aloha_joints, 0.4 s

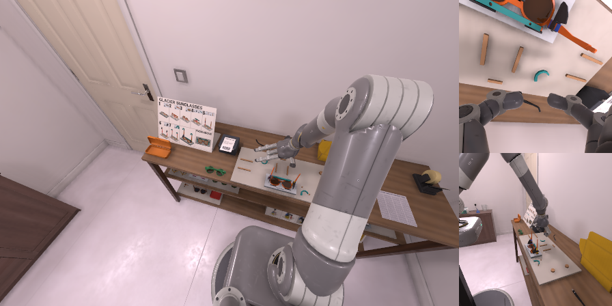R joints 0 34 0 114 34 30 -154, 607 79 124, 21 29 -94, -37 91 20, 35, tips 0 -30 158, 30 124 157, 0 28 160, -30 124 157. Torso joints 858. Base. Camera 11 179 869, 58 18 -80, 30 -96 0
[0.001, 0.586, 0.000, 1.993, 0.587, 0.520, -2.692, 0.23, 0.000, -0.030, 0.158, 0.030, 0.124, 0.157, 0.000, 0.028, 0.160, -0.030, 0.124, 0.157, 0.858, 0.000, 0.000, 0.000]

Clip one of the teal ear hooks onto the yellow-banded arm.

[0.358, 0.760, 0.433, 2.006, 0.837, 0.170, -3.032, 0.23, 0.000, -0.030, 0.158, 0.030, 0.125, 0.157, 0.000, 0.028, 0.160, -0.030, 0.124, 0.157, 0.858, 0.000, 0.000, 0.000]
